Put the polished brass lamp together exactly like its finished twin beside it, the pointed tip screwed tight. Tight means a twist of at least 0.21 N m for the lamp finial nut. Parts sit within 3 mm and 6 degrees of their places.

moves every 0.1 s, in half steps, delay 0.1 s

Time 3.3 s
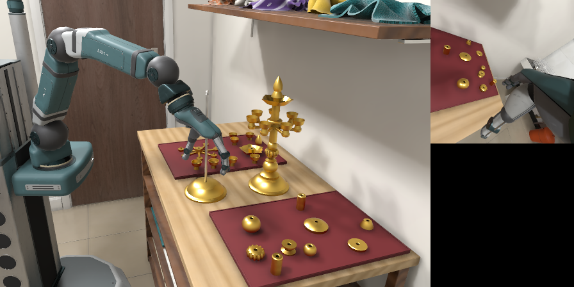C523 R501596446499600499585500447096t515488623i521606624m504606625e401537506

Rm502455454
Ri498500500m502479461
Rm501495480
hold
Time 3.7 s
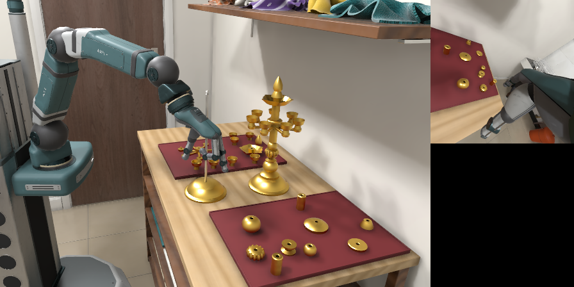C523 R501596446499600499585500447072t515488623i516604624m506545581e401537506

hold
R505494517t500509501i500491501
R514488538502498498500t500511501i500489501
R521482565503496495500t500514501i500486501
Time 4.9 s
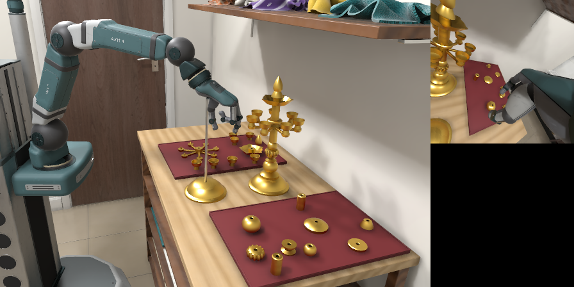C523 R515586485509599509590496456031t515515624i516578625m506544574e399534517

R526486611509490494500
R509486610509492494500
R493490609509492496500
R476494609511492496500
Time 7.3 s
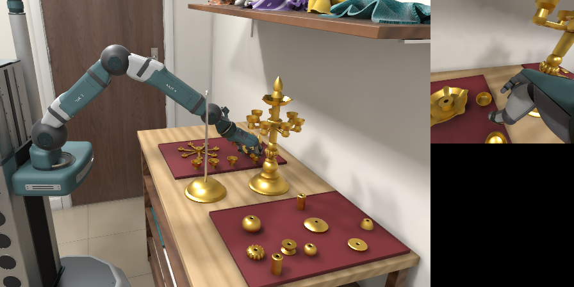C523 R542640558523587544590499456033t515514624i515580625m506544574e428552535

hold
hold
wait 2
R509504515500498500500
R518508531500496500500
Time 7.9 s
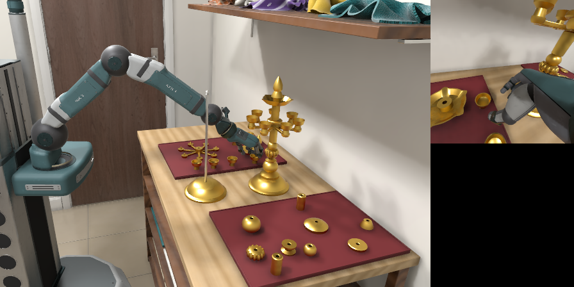C523 R542640557523587544590499456033t515514624i515580625m506544574e428552535

R520514539500494500500
R517516535500494500500
R511518524
R507520513t500507500i500494500
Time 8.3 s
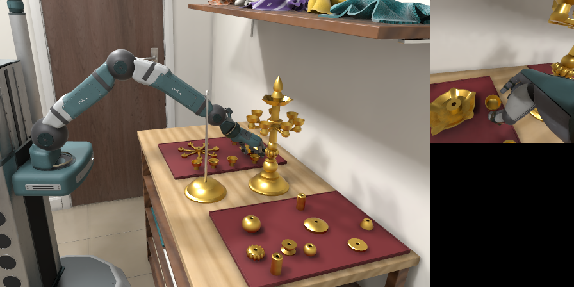C523 R546643564521587545591499459033t515514624i515580625m506544574e431556537

R503514506t500512500i500488500
R500506502t500508500i500492500
Rm500500499
Rt501506499i501494499m500500497
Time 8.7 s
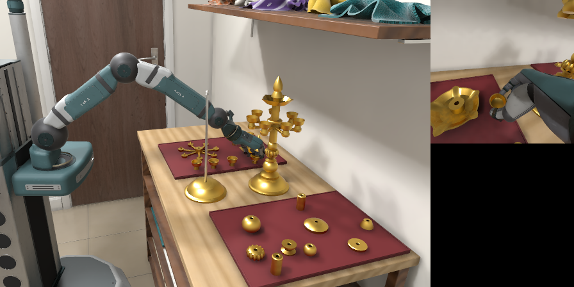C523 R547645566521587546592499460022t515522624i515572625m506544574e433558538

Rt501509498i501491498
Rm500500497
Rt501510498i501490498m500500497
Rm500500497
R500498500m500500497
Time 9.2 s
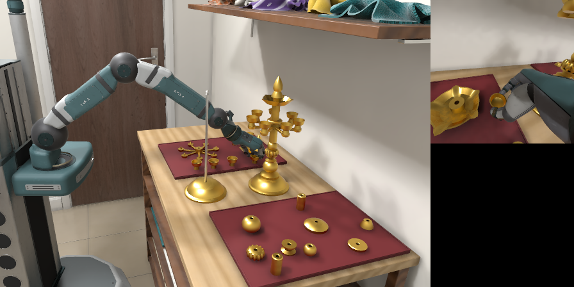C523 R547646566521587546592499460020t515523624i515571625m506544570e433558538

R496488503m500500497
R489476504500498500500
R471472508m500500497
R453474511500496500500
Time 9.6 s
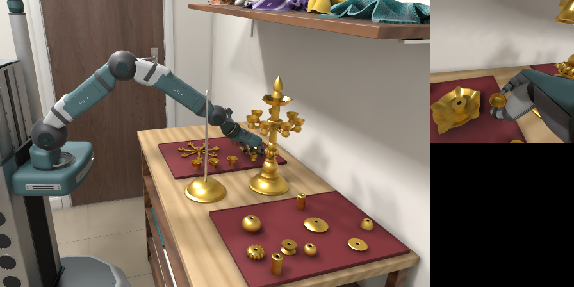C523 R545642567521587546592499460020t515523624i515571625m506544566e432556538

R430478518500494500500m500500497
R412482521500494500500
R403488525500492500500
R401494528500492502500
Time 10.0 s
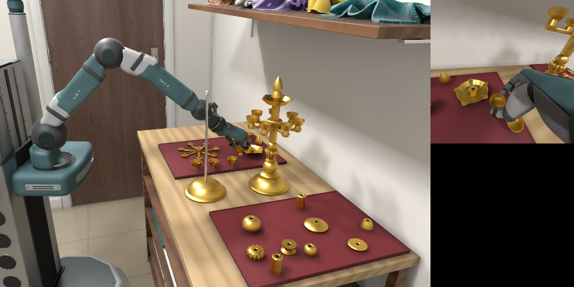C523 R530638570520586546593498464020t515523624i515571625m506544563e422547538

R405500527500492502500
R415504525500492502500
R436506519498492500500
R458506514
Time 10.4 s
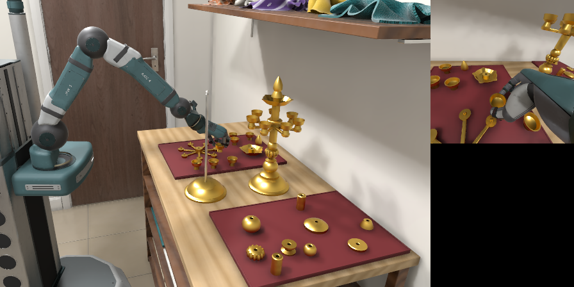C523 R511638575517586547595498469020t515523624i515571625m506544563e410539538

R478504511500498502500
hold
hold
hold
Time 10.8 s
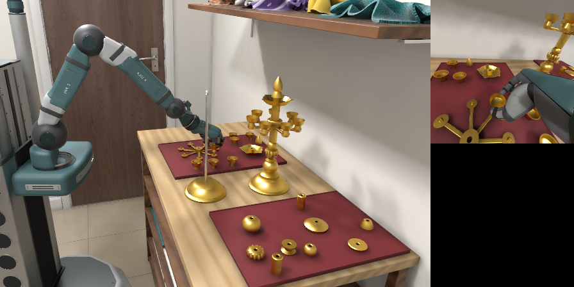C523 R507639577516587548596499471020t515523624i515571625m506544563e407537538

hold
R500504500
R500510498
R500512498
R500512500
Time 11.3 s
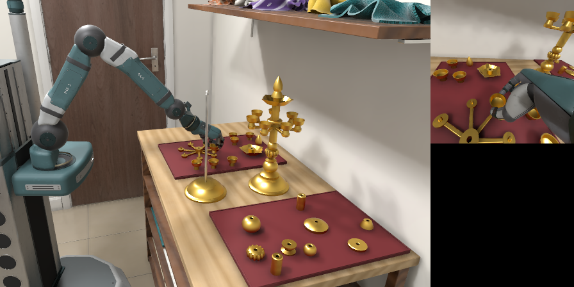C523 R507640577516587548596499471020t515523624i515571625m506544563e407538539

R498514500
R498514500t501508499i501493499m500501500
Rt500503500i500498500
Rt500499500i500501500m500499500
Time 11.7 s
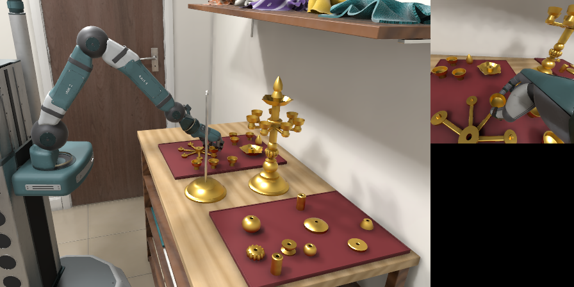C523 R506643577515587548596499471020t515523624i515572625m506545563e409538539

Rt500497500i500503500m500499500
Rt500495500i500505500
Rt500492500i500507500m500500505
Rt500494500i500505500m500499507
Rm500499507
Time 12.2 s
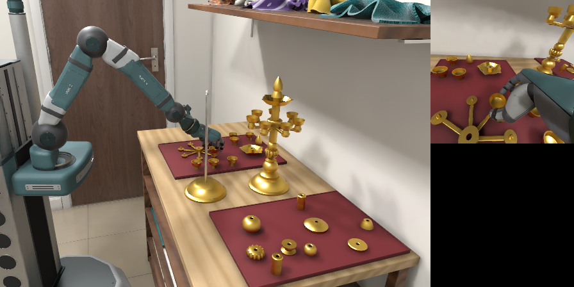C523 R506643577515587548596499471026t515519624i515576625m506544563e409539539

Rm500500506
Rm500501504
Rm500501503
hold
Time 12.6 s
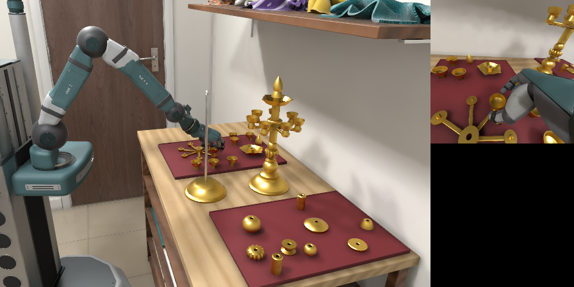C523 R506643577515587548596499471032t515514624i515580625m506543573e409539539

hold
R502490489500502500500
R504478477500504500500
R507474462500508500500
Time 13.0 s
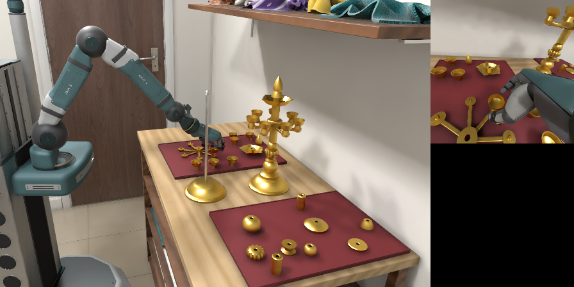C523 R507642575516587547595499470033t515514624i515580625m506544574e409538539

R515478450500510500500
R528486437500512500500
R541496427500514500500
R545506426500516500500
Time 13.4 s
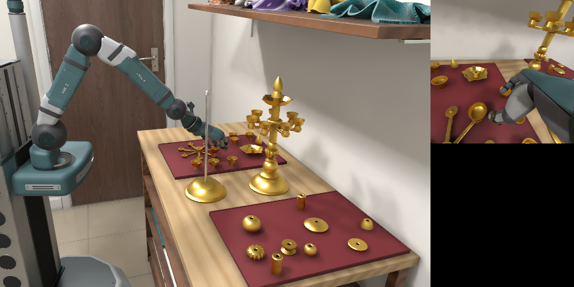C523 R510638566519587546593499464033t515514624i515580625m506544574e407537535

R544510432500514500500
R532510447500510500500
R521506463500506500500
R510502480
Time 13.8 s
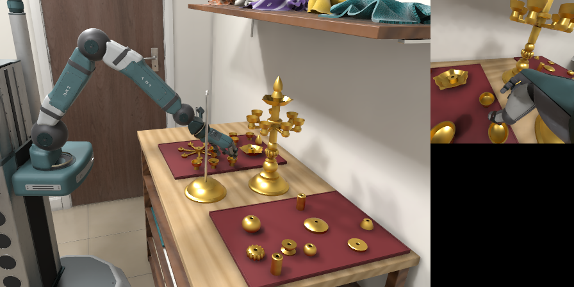C523 R519639553523587544589499455033t515514624i515580625m506544574e412539532

R504500491
R501500496500500498500
hold
R500500500500500500500
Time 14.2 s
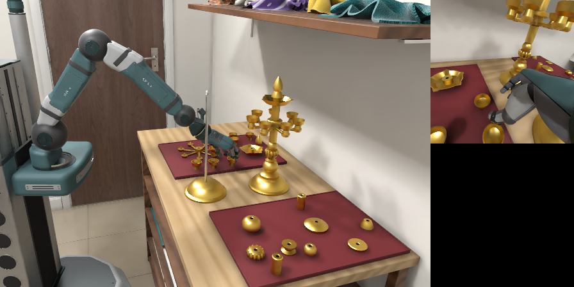C523 R520640550524587544589498454033t515514624i515580625m506544574e413540531

hold
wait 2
R507504515500498500500
R516508531500494500500
R518514541500492500500
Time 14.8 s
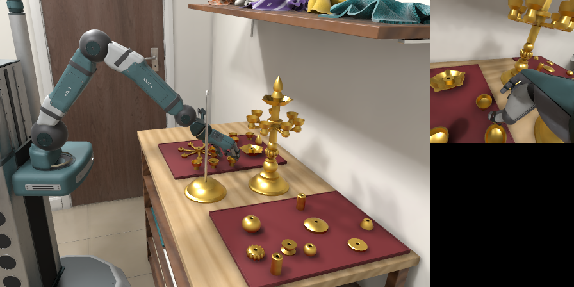C523 R521640552524587544589499455033t515514624i515580625m506544574e414540532

R518516539500494500500
R511520526500496500500
R505520515t500506500i500494500
R501514506t500512500i500488500
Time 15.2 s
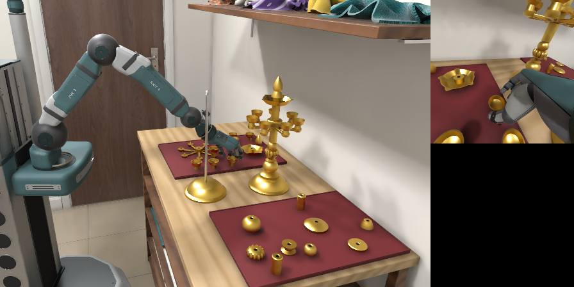C523 R524644559522587545591499458033t515514624i515579625m506544574e418544534

R500506502t500505500i500494500
Rt500505499i500496499m500500499
R500500500500500500500t501507499i501493499m500500497
Rt501510498i501491498
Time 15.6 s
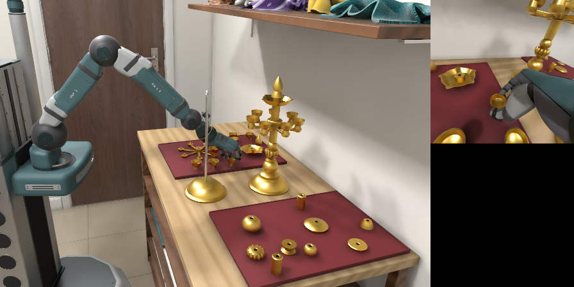C523 R524645560522587545591499458022t515521624i515572625m506544574e419545535

Rm500500497
Rt501510498i501490498m500500497
Rm500500497
R500498500m500500497
R496488501m500500497
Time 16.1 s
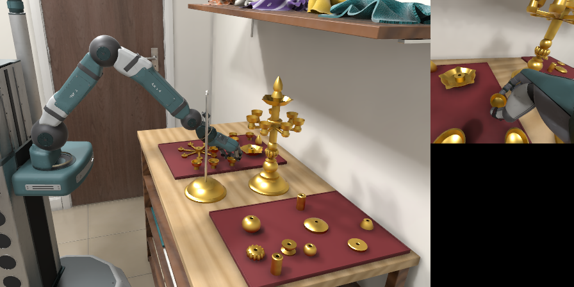C523 R524645560522587545591499459020t515523624i515571625m506544569e419545535

R486474503
R467464509500498500500m500500497
R446464515500496500500
R423470521500492500500
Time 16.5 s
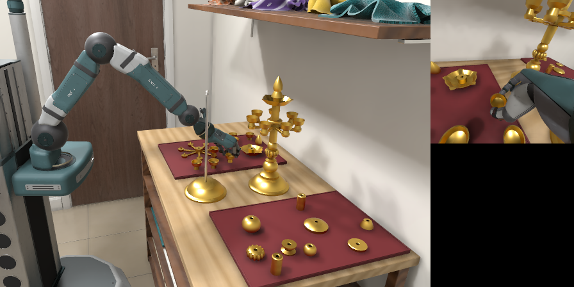C523 R522642560522587545591499459020t515523624i515571625m506544566e415542535

R407480526500492500500m500501498
R403496527500490500500
R412508528500490502500
R433514523500492502500
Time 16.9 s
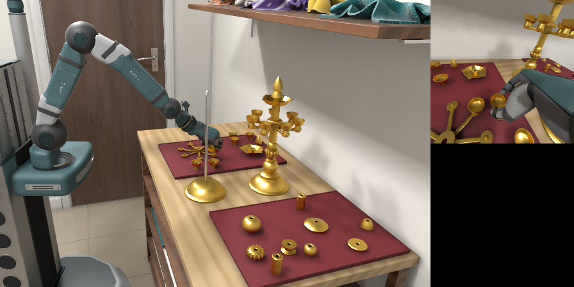C523 R503637565520586546593498464020t515523624i515571625m506545563e401534534

R455512519500494502500
R478506511
R493502505
hold
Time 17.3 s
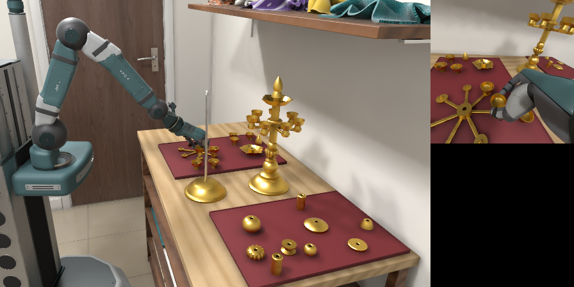C523 R493639568517587547595499468020t515523624i515571625m506545563e396532534

hold
R498506502
R498512502
R500514500
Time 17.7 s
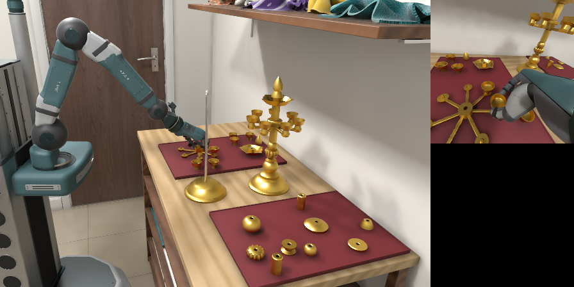C523 R492639569517587547595499468020t515523624i515571625m506545563e396532535

R500512500
R500510500
R500512500t500507499i500493499
Rt500502500i500497500
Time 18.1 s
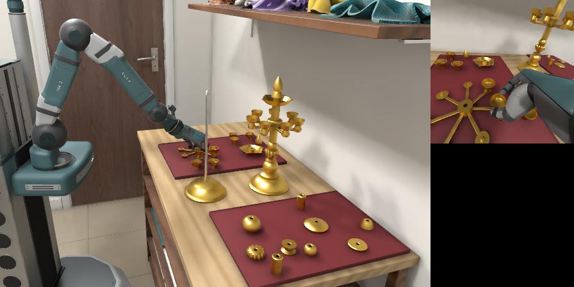C523 R492642569517587547595499468020t515523624i515571625m506545563e398533535

Rt500499500i500501500
Rt500497500i500503500
Rt500495500i500505500
Rt500493500i500507500m500499505
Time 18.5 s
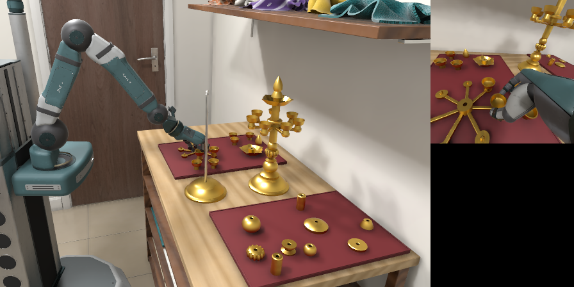C523 R492643569517587547595499468023t515521624i515573625m506545563e399533535

Ri500505500m500499506
Rm500500507
Rm500500506
Rm500500505
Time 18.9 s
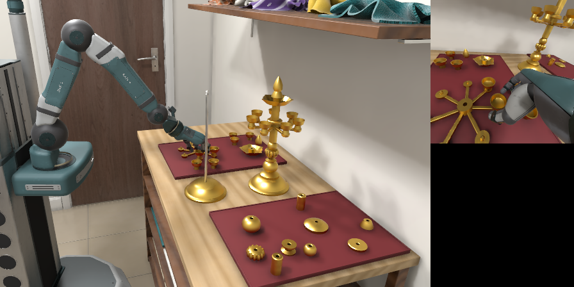C523 R492643569517587547595499468032t515515624i515579625m506544568e399533535

hold
Rm500500502
hold
hold
R495490487500502500500
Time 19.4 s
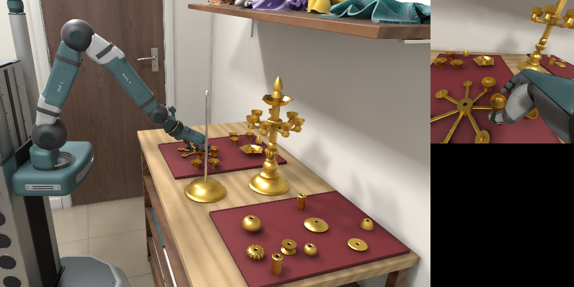C523 R492643569517587547595499468033t515514624i515579625m506544574e399533535

R491480467500506500500
R484476440500512500500
R482480418500518500500
R480490406500520500500
